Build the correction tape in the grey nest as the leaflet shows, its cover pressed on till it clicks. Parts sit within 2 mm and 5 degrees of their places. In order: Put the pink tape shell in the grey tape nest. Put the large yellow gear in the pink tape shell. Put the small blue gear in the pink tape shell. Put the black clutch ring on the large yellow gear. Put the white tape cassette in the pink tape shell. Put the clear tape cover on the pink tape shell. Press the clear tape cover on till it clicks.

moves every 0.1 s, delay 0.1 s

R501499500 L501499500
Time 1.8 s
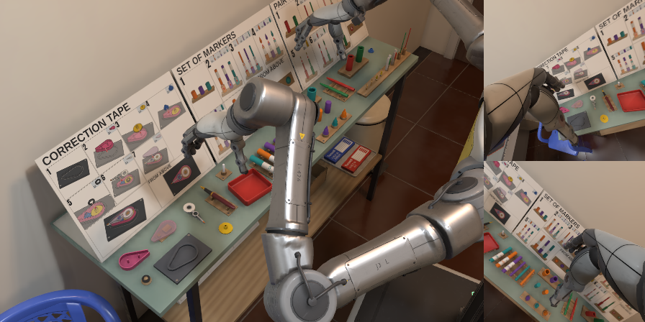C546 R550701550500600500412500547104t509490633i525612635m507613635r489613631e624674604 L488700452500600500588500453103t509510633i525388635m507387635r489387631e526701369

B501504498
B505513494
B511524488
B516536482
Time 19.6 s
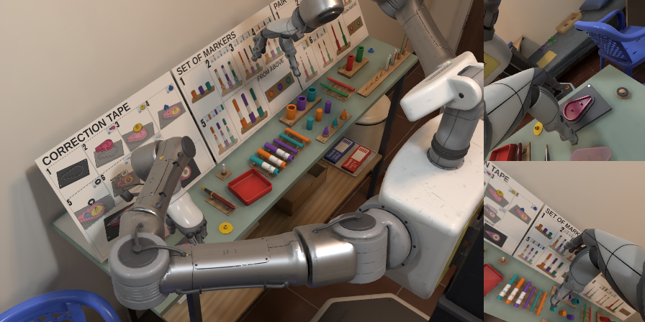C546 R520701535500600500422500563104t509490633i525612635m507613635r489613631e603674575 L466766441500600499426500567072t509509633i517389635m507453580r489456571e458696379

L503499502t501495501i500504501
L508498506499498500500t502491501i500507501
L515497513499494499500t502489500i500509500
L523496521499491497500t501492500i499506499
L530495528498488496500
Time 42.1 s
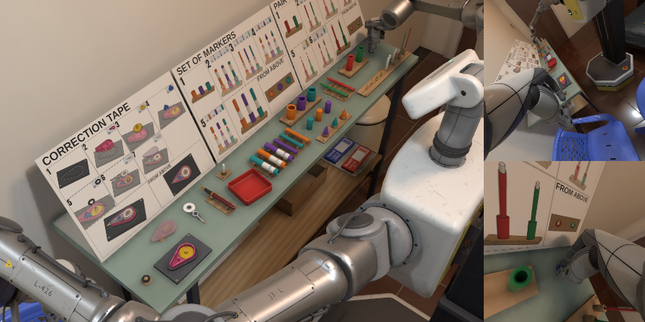C546 R613773659500600500490500599000t517540634i517561635m507548574r489544566e670695571 L422724376500600500433500426008t517467622i518432624m507454580r489456571e483674332

hold
R501499500t500507498m500500499r500501499
hold
hold
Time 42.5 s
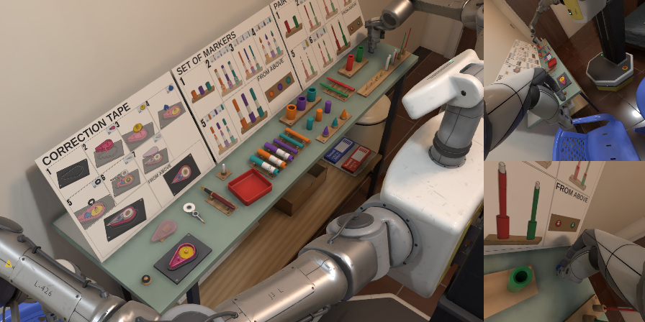C546 R613773659500600500490500599000t517540635i517561635m507548572r489545565e670695571 L422724376500600500433500426008t517467622i518432624m507454580r489456571e483674332

Rt500506498
Rt500506498
R501495499t500506498
R501488499t500506498
R501477499t500506498
R500467499t500506498
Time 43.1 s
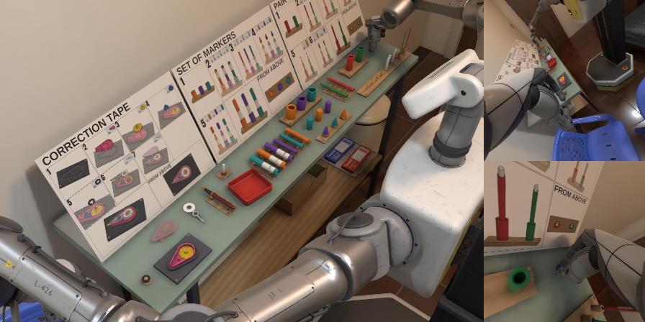C546 R613771659500600500490500599000t517540634i517561635m507548572r489545564e670694570 L422724376500600500433500426008t517467622i518432624m507454580r489456571e483674332

R495462492500499500500t500506498
R487461480500496500500t500507498
R478469467499493500500t500506498
R472482458499491500500t500506498
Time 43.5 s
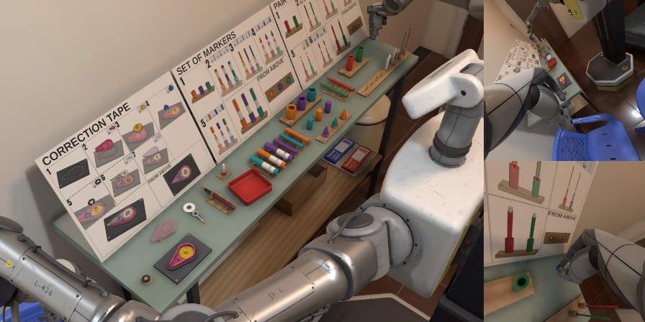C546 R611756655500600501487499599000t517540634i517561635m507548572r489545564e673686568 L422724376500600500433500426008t517467622i518432624m507454580r489456571e483674332

R469494453499491500500t499506498
R468499452499490500500t499506498
R467500452499490500500t499506498
R467500452499490500500t499507498
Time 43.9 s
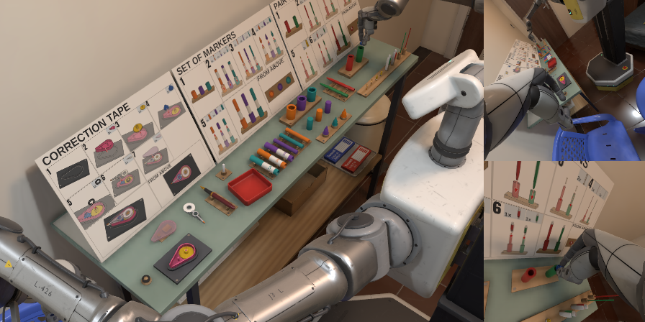C546 R598751636500600501474499597000t517540634i517561635m507548572r489545564e676680565 L422724376500600500433500426008t517467622i518432624m507454580r489456571e483674332

R467500451499490500500t499507498
R468499451499490501500t499506499
R468499452499490501500t499506499
R468500452499490500500t499506498
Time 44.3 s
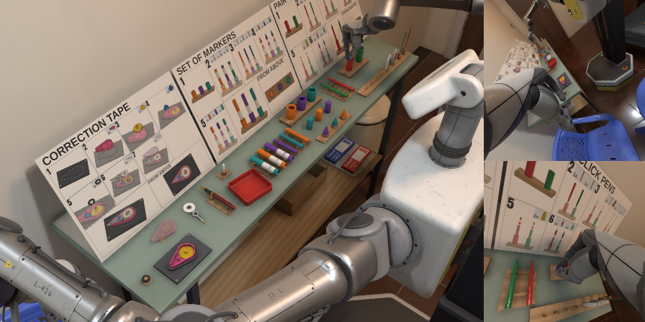C546 R584751615500600501460499592000t517540634i517561635m507548572r489545564e675680566 L422724376500600500433500426008t517467622i518432624m507454580r489456571e483674332

R467500452499490500500t499507498
R467500452499490500500t499507498
R468500453499491500500t499506498e477514514
R468500453499491500500t499506498e472515515
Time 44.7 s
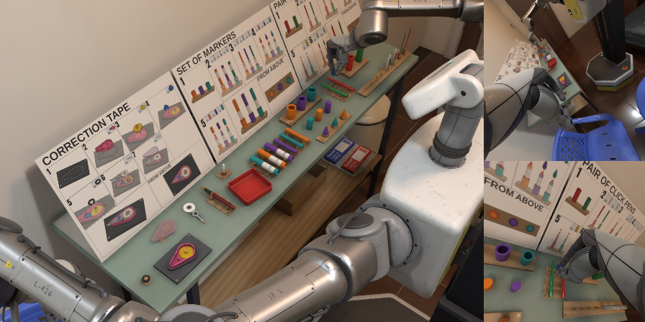C546 R569751594500600501447500585000t517540634i517561635m507548572r489545564e669685570 L422724376500600500433500426008t517467622i518432624m507454580r489456571e483674332

R468500453499490500500t499506498
R469500453500490500500t499507498
R469499452500490500500t499507498
R468499452499490500500t499506498
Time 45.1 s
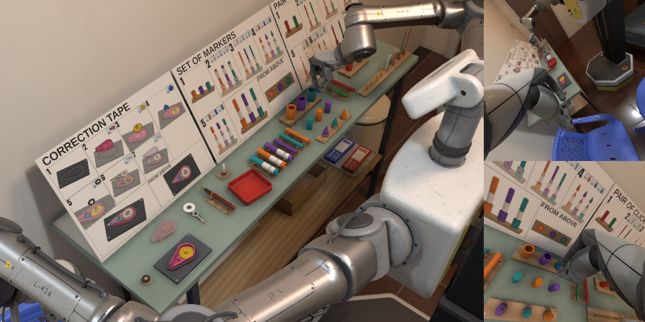C546 R555751574500600501436500577000t517540634i517561635m507548572r489545564e656692576 L422724376500600500433500426008t517467622i518432624m507454580r489456571e483673332

R468500453499490500500t499506498
R468500453499490500500t499506498
R469499453499490500500t499506498
R469499453500490500500t499507498
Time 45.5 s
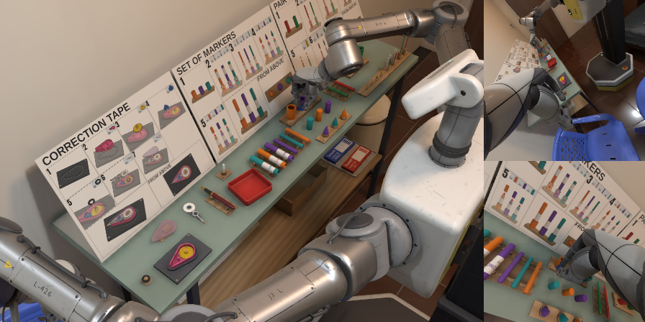C546 R541751553500600500425500566000t517540634i517561635m507548572r489545564e636700580 L422724376500600500433500426008t517467622i518432624m507454580r489456571e483673332

R469499453500491501500t499507498
R469500453500491501500t498506498
R469500453500490500500t498506498
R469499453499490500500t498506498
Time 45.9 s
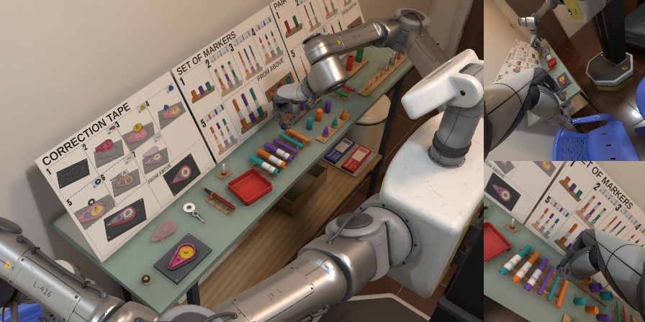C546 R527751532500600500416500555000t517540634i517561635m507548572r489545564e611706579 L422724376500600500433500426008t517467622i518432624m507454580r489456571e483673332

R468498453499490501500t498507498
R469499454500490501500t498507498
R469499453500490501500t498506498
R469499453500491501500t498506498i501494498
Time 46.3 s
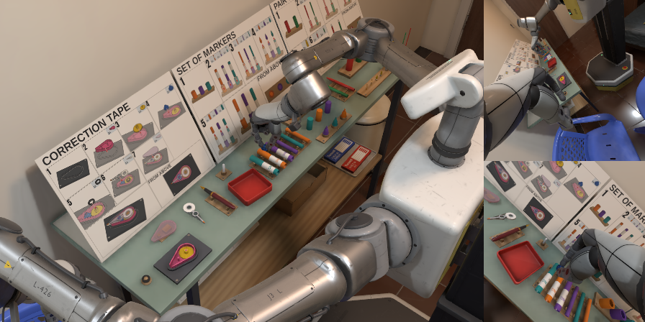C546 R513751511501600500409500542000t517540634i517561635m507548572r489545564e587708572 L422724376500600500433500426008t517467622i518432624m507454580r489456571e483673332

R469499453499491501500t498506498e454506470
R469499454499490501500t498507498e459507470
R469499454499490501500t498507498
R469499454500490501500t498507498
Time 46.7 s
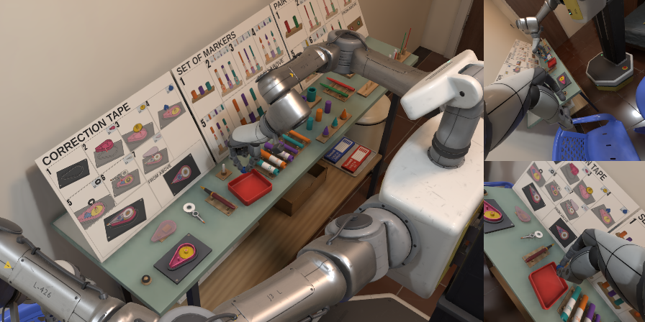C546 R499751490501600500404501528000t517540634i517561635m507548572r489545564e567709559 L422724376500600500433500426008t517467622i518432624m507454580r489456571e483673332

R469499453500490501500t498506498
R469499454499491501500t498506498e468502463
R469499454499491501500t498506498e470502461
R468499454499490501500t498507498e473502461
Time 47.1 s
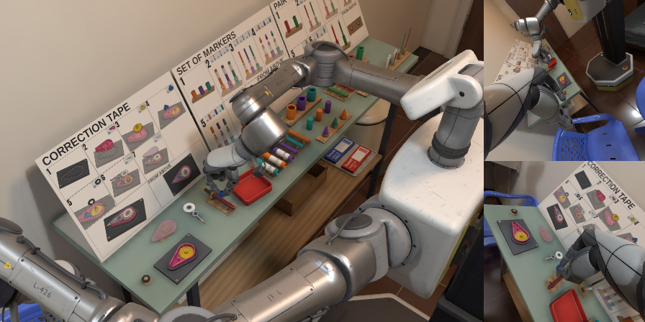C546 R485751470501600501401501514000t517540634i517561635m507548572r489545564e551708543 L422724376500600500433500426008t517467622i518432624m507454580r489456571e483673332

R468499454499490502500t498507498e475501459
R468500454499491502500t498507498e477502457
R470504457499491502500t498507498e480504457
R473511461499492502500t498507498e485505462
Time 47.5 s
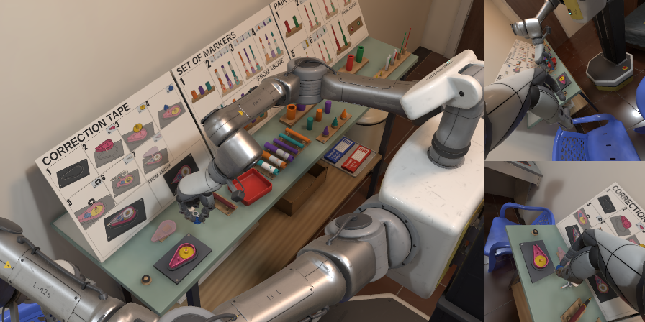C546 R471752449502600501400502500000t517540634i517561635m507548572r489545564e540708525 L422724376500600500433500426008t517467622i518432624m507454580r489456571e483673332

R481512473499494502500t498507498e490500473
R492506489t498506498
R499500499t498506498
Rt498507498
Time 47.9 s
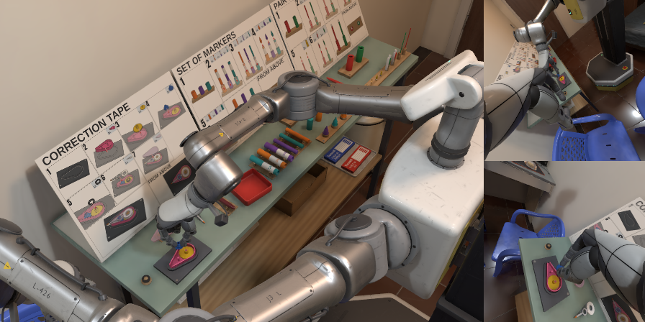C546 R463756437501600501400501491000t517540634i517561635m507548572r489545564e535708513 L422724376500600500433500426008t517467622i518432624m507454580r489456571e483673332

Rt498507498
Rt498507498
R501499501t498507498
Rt498507498
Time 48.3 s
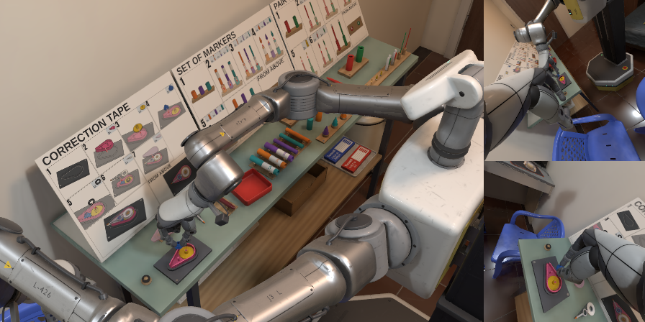C546 R463756437500600500400500491000t517540634i517561635m507548572r489545564e535708513 L422724376500600500433500426008t517467622i518432624m507454580r489456571e483673332

R502498502t498507498
Rt498507498
Rt498507498
Rt498507498
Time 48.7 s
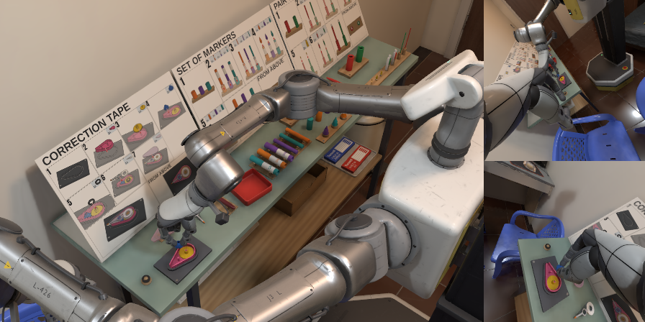C546 R463756437500600500400500491000t517540634i517561635m507548572r489545564e536708514 L422724376500600500433500426008t517467622i518432624m507454580r489456571e483673332

R501501499t498507498
R499512497500499500500t498507498e498498495
R498522495t498507498e496493491
R498521496t498507498e497491493
R500516499t498507498e498491496
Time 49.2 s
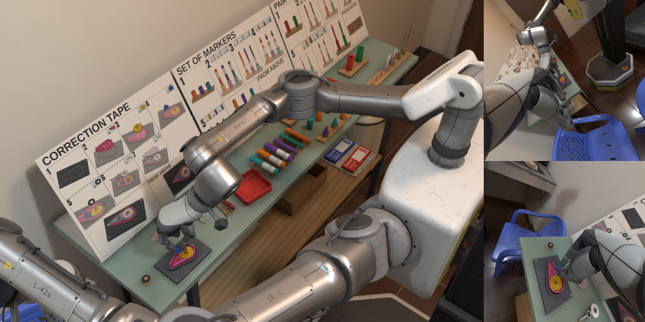C546 R462761436500600500400500490000t517540634i517561635m507548572r489545564e535707512 L422724376500600500433500426008t517467622i518432624m507454580r489456571e483673332

R502507500t498507498e499496498
Rt498507498e499498498
Rt498507498
R501499500t498507498
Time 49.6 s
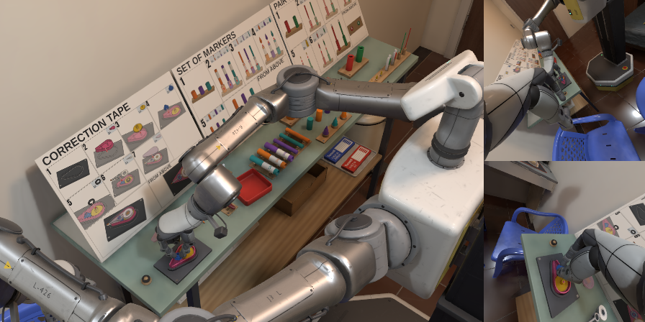C546 R462766436500600500400500490000t517540634i517561635m507548572r489545564e534704512 L422724376500600500433500426008t517467622i518432624m507454580r489456571e483673332

Rt498507498
R501500501t498507498
R501501502500499500500t498507498
R501502502t498507498
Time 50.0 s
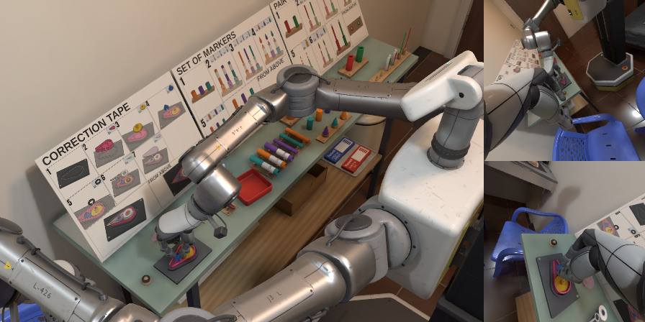C546 R461766436500600500401500490000t517540634i517561635m507548572r489545564e534704512 L422724376500600500433500426008t517467622i518432624m507454580r489456571e483674332

R501502501t498507498
R501502500t498507498
R502503500t498507498
R502503500t498507498
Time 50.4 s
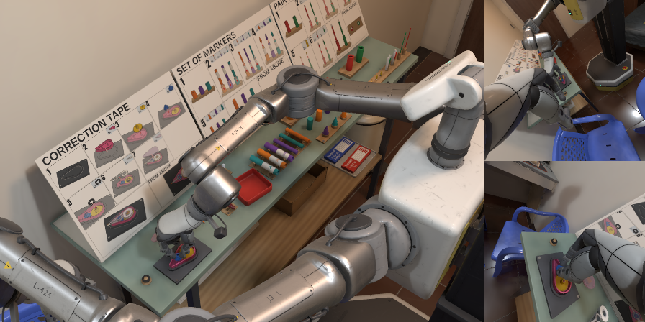C546 R461767436500600500401500489000t517540634i517561635m507548572r489545564e534704512 L422724376500600500433500426008t517467622i518432624m507454580r489456571e483674332

R501502500t498507498e499496497
Rt498507498i501494499e498496495
Rt498507498
R502500500t498507498
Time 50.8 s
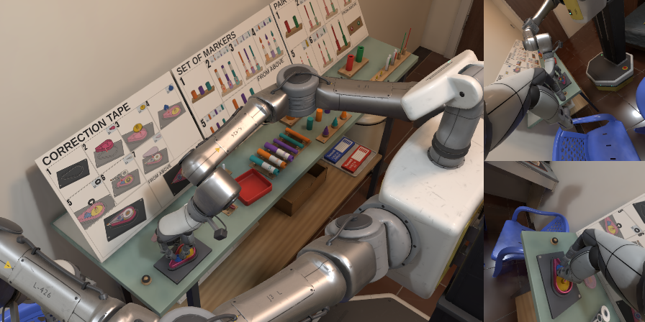C546 R461768436500600500401500489000t517540634i518561636m507548572r489545564e534703512 L422724376500600500433500426008t517467622i518432624m507454580r489456571e483673332

Rt498507498
Rt499505498i501496498 Lt500502500i500498500
Rt499502500i500498500 Lt499504500i499496500
Rt500499500i500501500
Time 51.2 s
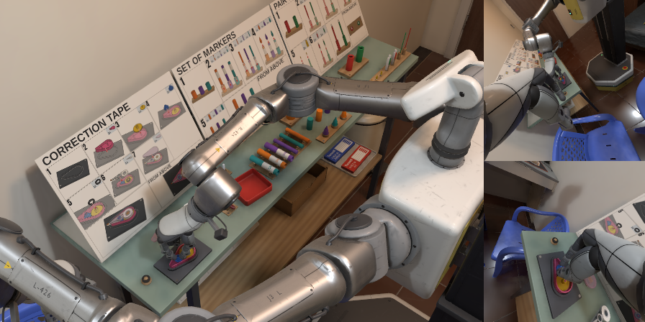C546 R461768436500600500401500489000t517540634i518561636m507548572r489545564e534703512 L422724376500600500433500426009t517468622i518431624m507454580r489456571e483673332

hold
Rt500499500i500502500
Rt500499500
Rt499497500i499505500
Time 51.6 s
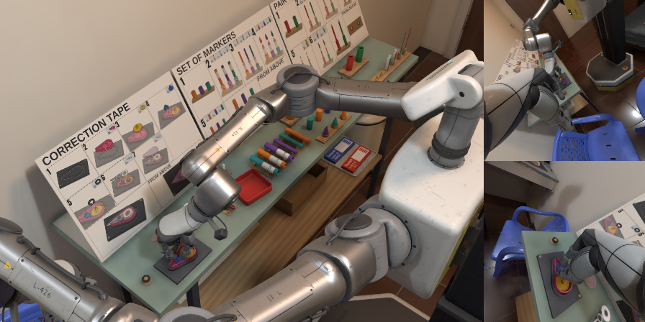C546 R461768436500600500401500489000t516538635i518562636m507548572r489545564e534703512 L422724376500600500433500426013t516471622i518428624m507453580r489456571e483673332

Rt499494500i499508500m500500502r500499502
Rt499493500i498509500m500498504r500499505
Rt499493499i498508500m500499504r500499505
Rt499493500i498508501m500499504r500499504
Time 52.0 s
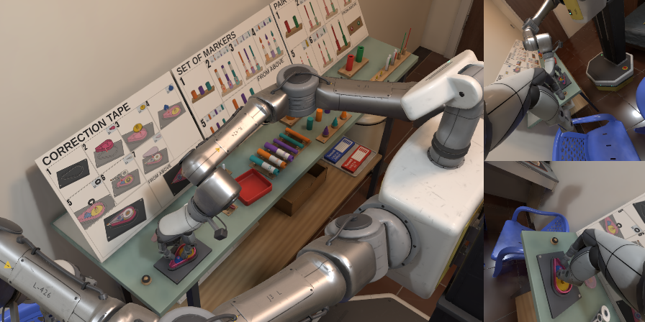C546 R461768436500600500401500489005t516535634i517567635m507547575r489544567e534703512 L422724376500600500433500426013t516471622i518428624m507453580r489456571e483673332

Ri499501500r500499503
R501497500t500500501i500498501m500500504
R501491500t500504499i501496499m500501502r500500501
R503484502t501507499i501494499m500501498r500500497
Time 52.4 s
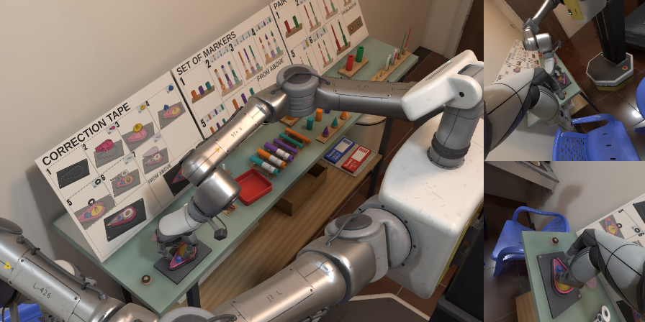C546 R461768436500600500401500489011t515531634i516570636m507546579r489543571e534703512 L422724376500600500433500426013t516471622i518428624m507453580r489456571e483673332

R509477509t501507499i501494498m500500496
R517472518t500498501i500501501m500500502r500500501
R529472529t499497501i499502501m500500503
R539475539t500501500i500497500m500500501r500500501
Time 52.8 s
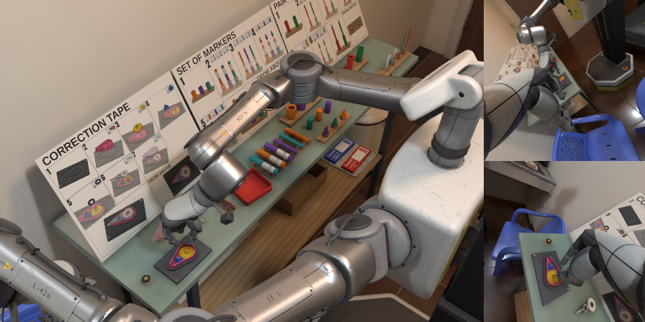C546 R466758441500600500401500489005t516535634i517566635m507547578r489543570e536698517 L422724376500600501433501426013t516471622i518428624m507453580r489456571e483673332

R544477545t500499500i499500500m500500501r500500501e526487549
R545478547501500499500i500501500e531488549 L502499501
R545479546e534488546 L504502504500502500500
R546479546 L506506509500504500500
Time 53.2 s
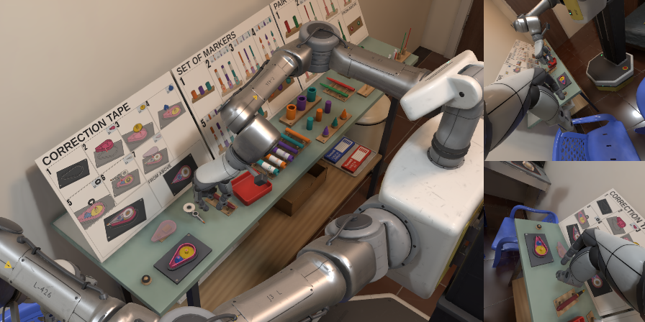C546 R484748461499600500401499489006t516534634i517567635m507547580r489543571e547691539 L422724376500600501433501426013t516471622i518428624m507453580r489456571e483673332

R546478547 L509513517500507500500
R546479547 L512519524500511500500
R545479547 L516525532500514500500
R545479547 L518529538501517500500
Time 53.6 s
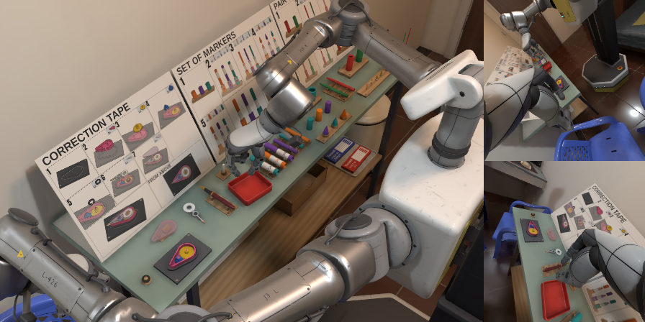C546 R503739481499600500401499489007t516533634i517567635m507547580r489543571e567684559 L426731385501600500424501435013t516471622i518428624m507453580r489456571e482675334

R546478547 L520532541501518500500
R546479546 L520533542501519500500
R542480544 L521533542500519499500
R538482539 L520533541500518499500e480519528
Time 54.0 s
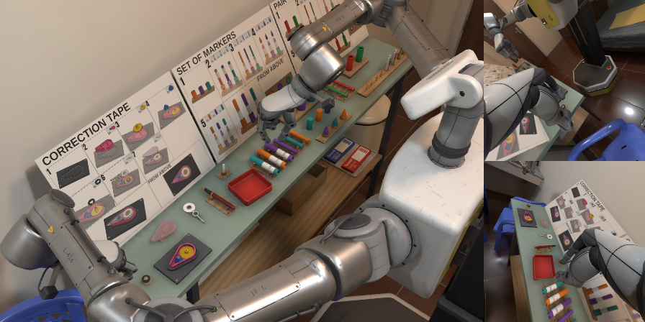C546 R522730501499600500401499489007t516533634i517567635m507547580r489543571e595679574 L434746403501600501409502459013t516471622i518428624m507453580r489456571e475682340

R532485533 L518531538501517500500
R526488526 L517527535501515500500
R519492518 L514523528500512500500
R512494512 L510519521500509500500
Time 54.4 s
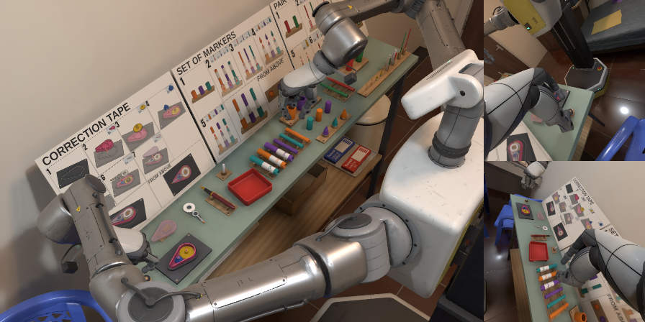C546 R534724514499600500401499489007t516533634i517567635m507547580r489543571e619677578 L441759419503600500402503482014t516471622i518428624m507453580r489456571e467690351

R506497506 L507515513501506500500
L504511506501503500500
L502505501
hold
